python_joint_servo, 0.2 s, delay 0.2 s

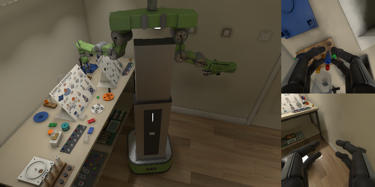R joints 88 8 50 21 106 -146 28, 264 -547 154, 67 51 -54, 60 -80 0, 40, tips 18 -28 147, 18 28 146, -18 28 146, -18 -28 147. L joints 46 26 43 16 32 -102 30, 462 586 119, 0 0 -100, -72 -69 0, 14, tips 18 15 147, 18 -15 147, -18 -16 147, -18 16 146. Torso joints 826. Base. Camera -1193 158 1150, 76 -5 -64, -8 -100 -1
right.servo_j([1.542, 0.140, 0.868, 0.363, 1.859, -2.550, 0.487])
right.gripper.move(0.040)
right.move_thumb(0.018, -0.028, 0.147)
right.move_index(0.018, 0.028, 0.146)
right.move_middle(-0.018, 0.028, 0.146)
right.move_ring(-0.018, -0.028, 0.147)
left.servo_j([0.797, 0.454, 0.751, 0.275, 0.556, -1.783, 0.524])
left.gripper.move(0.014)
left.move_thumb(0.018, 0.015, 0.147)
left.move_index(0.018, -0.015, 0.147)
left.move_middle(-0.018, -0.016, 0.147)
left.move_ring(-0.018, 0.016, 0.146)
torso.move(0.826)
base.move(0.000, 0.000, 0.000)

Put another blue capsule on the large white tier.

right.servo_j([1.541, 0.136, 0.890, 0.341, 1.853, -2.544, 0.480])
right.move_index(0.018, 0.029, 0.146)
right.move_ring(-0.018, -0.028, 0.146)
left.servo_j([0.908, 0.556, 0.772, 0.285, 0.653, -1.980, 0.465])
left.gripper.move(0.015)
left.move_thumb(0.018, 0.015, 0.146)
left.move_index(0.018, -0.016, 0.147)
left.move_middle(-0.018, -0.012, 0.146)
left.move_ring(-0.018, 0.011, 0.145)
torso.move(0.824)
